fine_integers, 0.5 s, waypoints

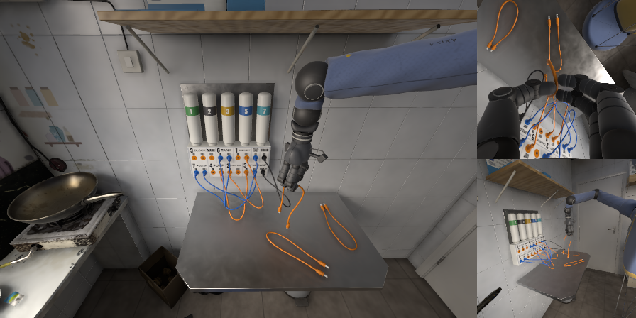R 668 -122 362, 0 -1 -100, -78 63 -1, 0, tips 0 -12 158, 15 11 160, -15 9 161. Base. Head 7 31. Camera 145 8 772, 85 11 -51, 13 -99 0
66833,-12217,36199,13580,-28319,115,9,0,-1246,15815,1517,1084,16021,-1517,942,16094,0,0,0,1304,5368

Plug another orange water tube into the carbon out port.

66890,-12286,36135,13579,-28316,87,0,0,-995,15716,1517,842,15893,-1517,639,15892,4,0,-1,1290,5379
